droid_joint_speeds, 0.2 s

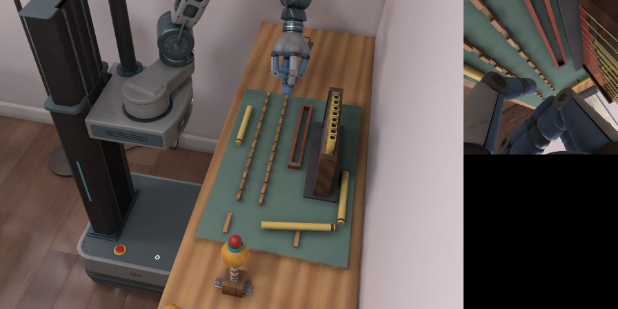R joints -70 51 20 101 68 48 37, 484 41 990, 6 -64 -77, 24 -74 63, 28, tips 0 -20 158, -23 0 94, 0 27 157, 17 0 122. Torso joints 535. Base. Camera 552 -1054 1877, -14 67 -73, 98 21 1

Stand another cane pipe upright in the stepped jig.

[-0.12, -0.15, 0.06, 0.52, 0.02, -0.07, -0.77, 0.82, 0.000, 0.000, 0.000, 0.000, 0.000, 0.000, 0.000, 0.000, 0.000, 0.000, 0.000, 0.000, 0.000, 0.000, 0.000, 0.00]
